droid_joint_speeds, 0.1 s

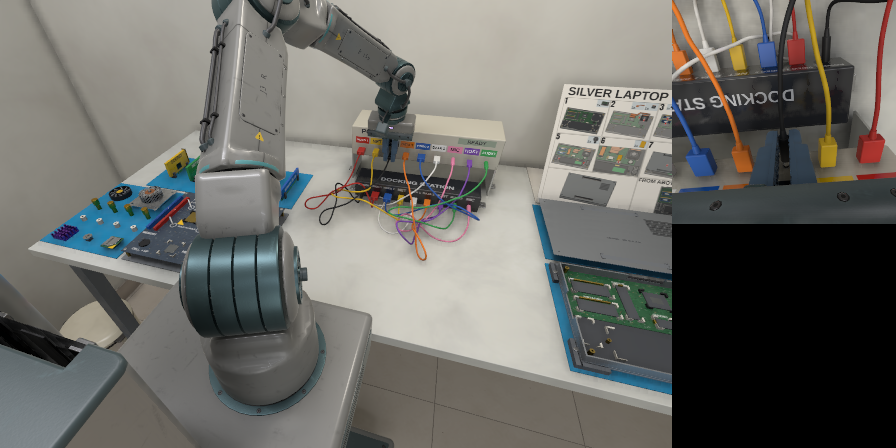R joints -23 50 -47 90 50 50 -41, 665 -66 108, 19 1 -98, -1 100 1, 9. Torso joints 594. Base. Camera -144 -176 550, 73 24 -64, 29 -96 -3

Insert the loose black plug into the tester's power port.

[0.04, 0.07, 0.00, -0.15, -0.02, 0.08, 0.07, 1.00, 0.000, 0.000, 0.000, 0.00]
